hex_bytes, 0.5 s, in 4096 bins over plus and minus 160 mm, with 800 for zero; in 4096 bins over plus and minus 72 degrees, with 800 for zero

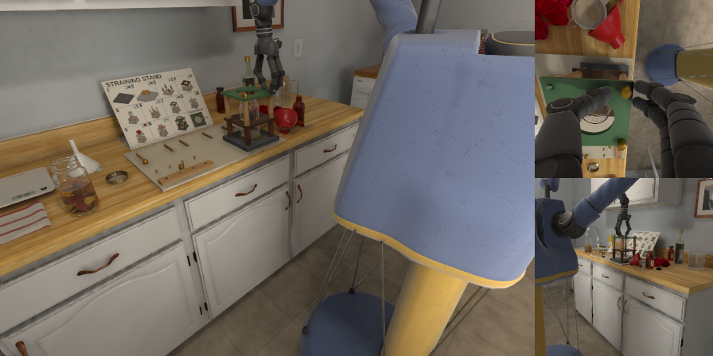R 0 267 1155, 7 100 -1, 66 -6 -75, 34, tips 0 -31 176, 15 25 178, -15 26 178. Base. Camera 1426, -1 52 86, 100 2 0

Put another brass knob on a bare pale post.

8158B46EE8467EF802CC480082A801800800800800800800800800800
